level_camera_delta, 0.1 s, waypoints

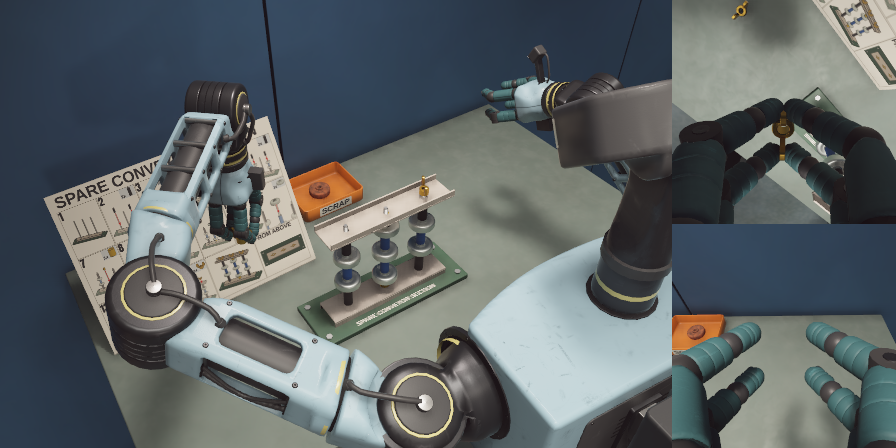R 279 649 1033, -47 44 77, 86 0 52, 30, tips 19 -23 131, 19 23 131, -19 24 131, -19 -23 131. L -171 671 719, 0 100 0, 20 0 98, 0, tips 19 7 131, 19 -8 131, -19 -9 130, -19 6 131. Base. Camera 941, -2 68 74, 100 4 0

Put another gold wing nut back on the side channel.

R501500501500500500499t500500500i500500500m500500500r500500500 L556493524500476500500t500490495i500516492m500515493r500485492 B500501500
